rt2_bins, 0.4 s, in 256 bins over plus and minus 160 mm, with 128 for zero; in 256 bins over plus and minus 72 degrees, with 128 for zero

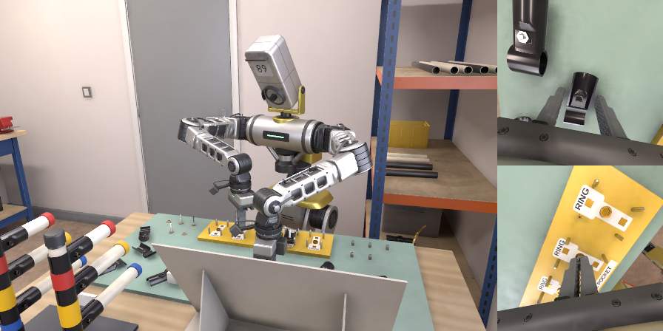R 407 63 53, 0 0 -100, -50 -87 0, 4. L 560 276 28, 0 0 -100, -95 -32 0, 48. Base. Camera 1233 743 582, -75 -59 -29, -61 79 -2

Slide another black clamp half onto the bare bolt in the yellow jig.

0 128 128 128 128 128 128 255 129 127 128 128 128 128 255 128 128 128
